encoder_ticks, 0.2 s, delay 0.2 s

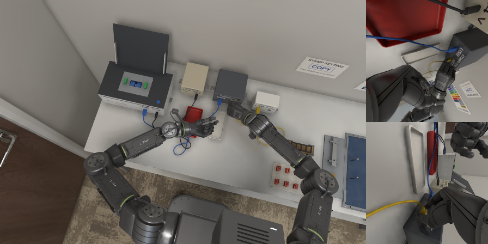R joints 60 25 -80 82 50 -27 -47, 623 11 42, 74 4 -67, -6 100 -2, 3, tips 15 28 104, 14 50 106, 6 38 53, -8 36 47, -18 35 42. L joints 36 56 -62 108 -48 20 -65, 504 85 128, 49 -79 38, 0 44 90, 13, tips 13 -22 105, 13 -57 105, 5 -36 62, -8 -34 56, -18 -33 50. Torso joints 762. Base. Camera 140 138 1159, 30 7 -95, 24 -97 1
2728,2335,1140,2978,2622,1743,1518,3,15,28,104,14,50,106,6,38,53,-8,36,47,-18,35,42,2457,2686,1347,3276,1500,2273,1307,13,13,-22,105,13,-57,105,5,-36,62,-8,-34,56,-18,-33,50,762,0,0,2048

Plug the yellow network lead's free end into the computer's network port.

2721,2341,1147,2992,2604,1737,1530,0,14,41,100,16,36,100,6,38,53,-8,36,46,-18,35,42,2456,2689,1347,3280,1500,2270,1307,13,13,-22,105,13,-57,105,5,-36,62,-8,-34,56,-17,-33,50,762,0,0,2048
